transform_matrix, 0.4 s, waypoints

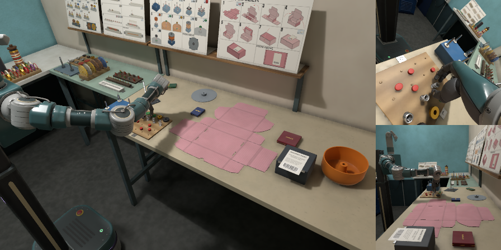R 559 -230 37, 1 0 -100, -35 94 -1, 26, tips 15 26 124, 23 67 125, 6 68 125, -10 40 66, -21 39 59. Base. Camera -199 -1174 834, 60 53 -60, 60 -79 -9
matrix: -0.936 -0.353 0.009 0.559 -0.353 0.936 -0.004 -0.230 -0.007 -0.007 -1.000 0.037; gripper: 0.026; thumb: 0.015 0.026 0.124; index: 0.023 0.067 0.125; middle: 0.006 0.068 0.125; ring: -0.010 0.040 0.066; little: -0.021 0.039 0.059
base: 0.000 0.000 0.000

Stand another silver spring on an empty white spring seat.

matrix: -0.936 -0.353 0.008 0.560 -0.353 0.936 -0.004 -0.230 -0.006 -0.007 -1.000 0.032; gripper: 0.023; thumb: 0.015 0.028 0.124; index: 0.023 0.064 0.125; middle: 0.006 0.066 0.125; little: -0.021 0.039 0.060
